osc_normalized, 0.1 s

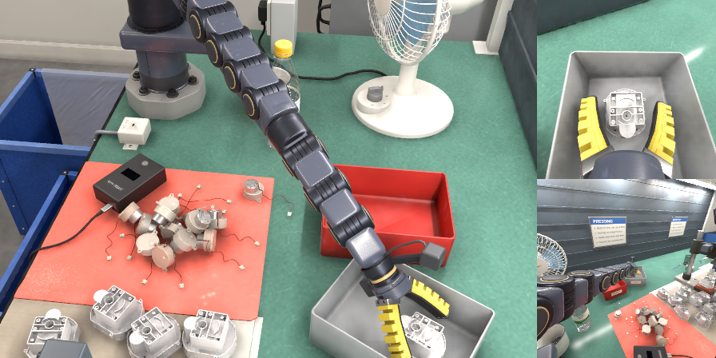R 551 494 41, 46 61 -64, 80 -60 0, 67. Camera 1007 341 724, -73 -9 -68, -12 99 0

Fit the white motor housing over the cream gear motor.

[-0.003, -0.002, -0.001, -0.003, 0.003, 0.000, 0.36]
